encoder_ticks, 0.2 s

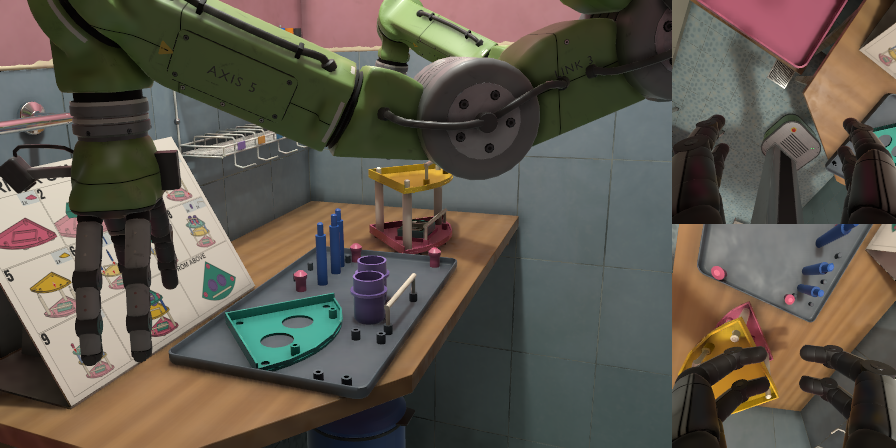R joints 7 -5 78 41 44 -123 -8, 591 -251 203, 25 0 -97, 70 69 18, 32, tips 18 -24 130, 18 24 131, -18 24 131, -18 -24 131. L joints 46 -36 94 58 114 155 -157, 330 451 197, 0 0 -100, 71 -70 0, 126, tips 18 74 147, 18 -74 147, -18 -74 147, -18 74 147. Torso joints 757. Base. Camera -141 731 409, 63 -73 -27, -77 -64 -4
2125,1990,2933,2510,2551,651,1960,32,18,-24,130,18,24,131,-18,24,131,-18,-24,131,2568,1641,3116,2705,3342,3817,267,126,18,74,147,18,-74,147,-18,-74,147,-18,74,147,757,0,0,2048

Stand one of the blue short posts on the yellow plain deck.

2053,2020,2864,2518,2471,702,1892,32,18,-24,131,18,24,131,-18,23,131,-18,-24,131,2568,1641,3116,2704,3341,3817,267,126,18,74,147,18,-74,147,-18,-74,147,-18,74,147,757,0,0,2048
